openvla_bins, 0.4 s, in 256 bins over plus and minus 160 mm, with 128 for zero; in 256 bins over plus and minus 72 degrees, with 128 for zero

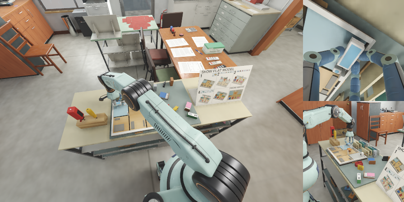R -278 13 851, 1 61 80, -17 -78 60, 25, tips 0 -27 147, 12 12 143, -12 12 143. Base. Camera 774, 0 -56 -83

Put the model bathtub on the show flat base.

128 131 133 128 128 128 18 128 128 128 128 128 128 128 128 128 128 128 128
